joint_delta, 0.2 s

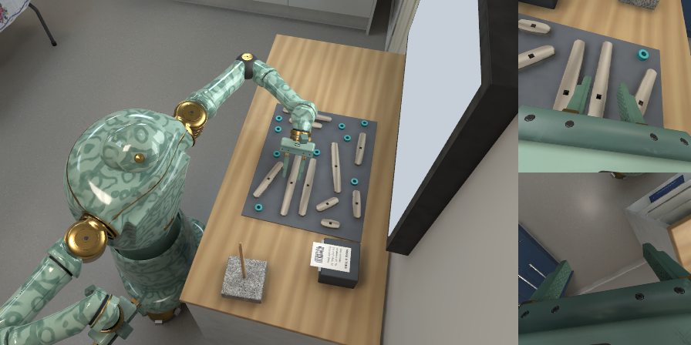R joints 83 96 -38 140 161 -132 101, 338 -366 121, 0 0 -100, 9 100 0, 110. L joints 88 89 -72 114 -67 70 -83, 484 305 66, 19 -74 -65, -97 -25 0, 40. Torso joints 144. Base. Camera 770 -401 1239, -28 47 -84, 87 49 -1

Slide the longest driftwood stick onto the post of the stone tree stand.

R500500500500500500501500 L473492484488509474470500 B500500500
